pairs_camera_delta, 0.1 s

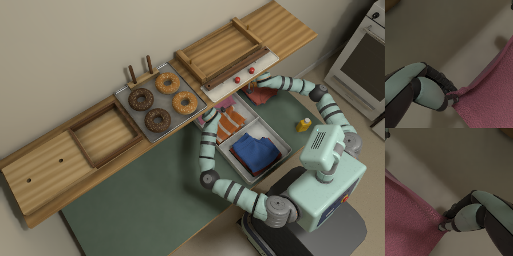R 199 -284 1567, -49 10 87, -63 -72 -27, 0, tips 12 33 106, 19 43 106, 5 43 107. L 34 -167 1509, -18 -12 98, 37 91 18, 1, tips 12 -33 103, 18 -46 105, 4 -47 105. Base. Camera 1473, -1 -45 -89

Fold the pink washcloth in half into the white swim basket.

R: position x=-6 y=-3 z=+13 rotation rx=+0.1 ry=+0.0 rz=+0.1 thumb thumb_x=+2 thumb_y=+27 thumb_z=-11 index index_x=-3 index_y=-17 index_z=-8 middle middle_x=-1 middle_y=-10 middle_z=-6 | L: position x=-6 y=-2 z=+13 rotation rx=+0.0 ry=-0.1 rz=+0.0 grip=-1 thumb thumb_x=+2 thumb_y=-15 thumb_z=-6 index index_x=-1 index_y=+11 index_z=-5 middle middle_x=+0 middle_y=+5 middle_z=-3 | base forward=+0 left=+0 turn_left=+0.0
